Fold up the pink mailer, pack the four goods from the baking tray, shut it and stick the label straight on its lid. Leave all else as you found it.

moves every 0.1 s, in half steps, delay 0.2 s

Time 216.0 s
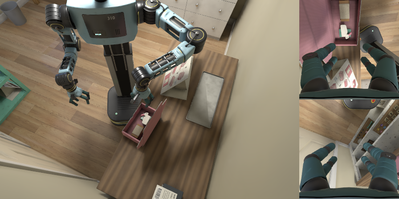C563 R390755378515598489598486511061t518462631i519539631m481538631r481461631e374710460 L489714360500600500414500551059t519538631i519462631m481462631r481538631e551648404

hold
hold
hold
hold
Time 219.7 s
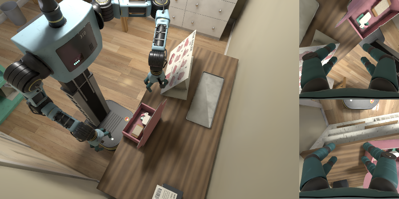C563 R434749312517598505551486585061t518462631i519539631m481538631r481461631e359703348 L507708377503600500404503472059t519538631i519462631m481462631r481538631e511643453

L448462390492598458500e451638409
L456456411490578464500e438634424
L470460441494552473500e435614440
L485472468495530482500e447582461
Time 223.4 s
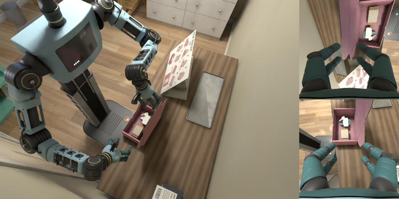C563 R466720298534577555585499448060t518462631i519538631m481538631r481461631e377689298 L501702347529594483419534548035t519525631i519474631m481473632r481527632e499674428

L520560489t500493499i500511498m500512497r500488497
L519560493t500498501i500501501m500502501r500498501
L514544496t500497501i500502501m500502501r500498501
Lt500498501i500501502m500501502r500499502
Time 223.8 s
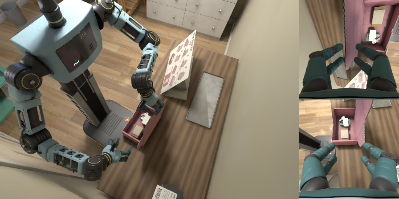C563 R466720298534576555585499448060t518462631i519538631m481538631r481461631e377689298 L506711343528594483419533548023t519521630i519481629m481482629r481518629e498675427

Lt500496501i500503501m500503501r500497501
Lt500495500i500504500m500504500r500496500
Lt500495500i500505500m500505500r500495500
Lt500494500i500505500m500505500r500495500
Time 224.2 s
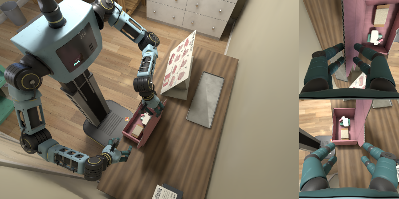C563 R466721298534576555585499448060t518462631i519538631m481538631r481461631e377689298 L507715342529594483419533548018t519517631i519483631m481484631r481517631e497676427

Lt500495500i500504500m500504500r500496500
Lt500495500i500505500m500505500r500495500
Lt500495500i500505500m500505500r500495500
Lt500495500m500505500r500495500
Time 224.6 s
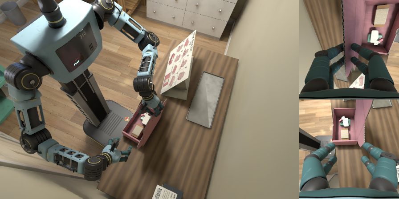C563 R466720298534576555585499448060t518462631i519538631m481538631r481461631e377689298 L507715342529594482419534548006t519510631i519488631m481489631r481511631e497677427

Lt500499500m500499500r500498500
Lt500494497i500509496m500509496r500492496
Lt500489494i500518491m500518490r500483491
L497500503499500496500t500484491i500524486m500524486r500477487
L486502510489500480500r500479488
L473506519478500462500t500486492i500522487
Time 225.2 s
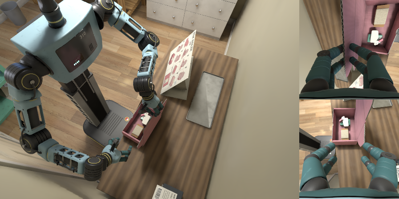C563 R466721298534576555585499448060t518462631i519538631m481538631r481461631e377689298 L507715342529594483419533548000t519507631i519492631m481492631r481507631e497677427

L465512525468500448500t500487493
L461518526464500441500e488528553
L463526524465500439500e484530545
L466534521465500439500e481530536
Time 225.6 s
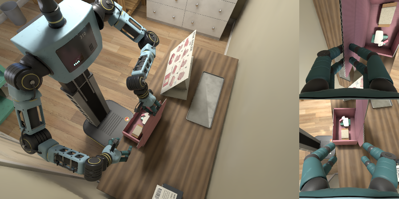C563 R466720298534576555585499448060t518462631i519538631m481538631r481461631e377689298 L505716344543587475426550545000t519506630i519492631m481492631r481506630e496679432

L471542518464500441500
L476550516462500440500
L483556514465502439500
L488560511465502439500
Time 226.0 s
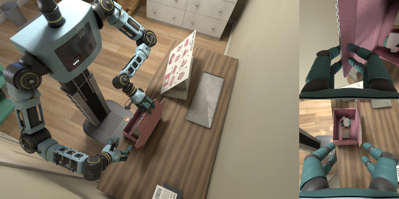C563 R465720298534576555585499448060t518462631i519538631m481538631r481461631e377689298 L499718347569561460448579531000t519504629i519490631m481490631r481504628e494684438

R502500501 L494562506465502439500e460536481
L499556504465502443500
L499540502475502459500
L499524504486502477500t500488494i500523488m500524488r500482489
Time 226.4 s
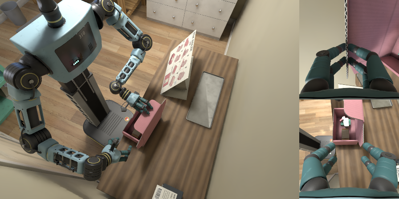C563 R465720298534576555585499448060t518462631i519538631m481538631r481461631e377689298 L498725348583525451478597513000t519503629i519490631m481490631r481503629e487690439

hold
L499504502501500503500
L501488503514500521500
L501470503525500541500
